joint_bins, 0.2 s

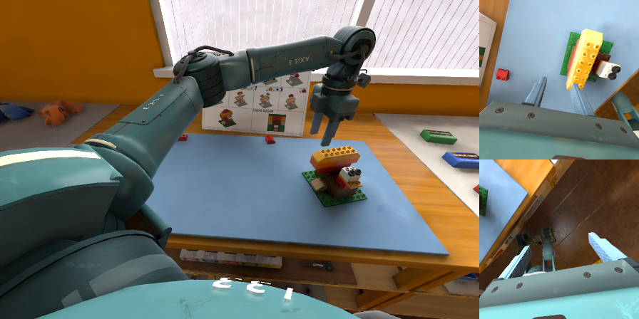R joints -9 130 33 103 -47 97 -149, 359 -319 300, 0 0 -100, 0 -100 0, 110. L joints 98 24 -86 70 -85 100 7, 554 132 142, 0 0 -100, -65 -76 0, 47. Torso joints 260. Base. Head 38 41. Camera 96 52 415, 59 46 -66, 61 -79 0

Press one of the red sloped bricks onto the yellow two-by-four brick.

128 128 128 128 128 128 128 255 126 141 127 113 124 128 100 110 128 128 128 128 128 128
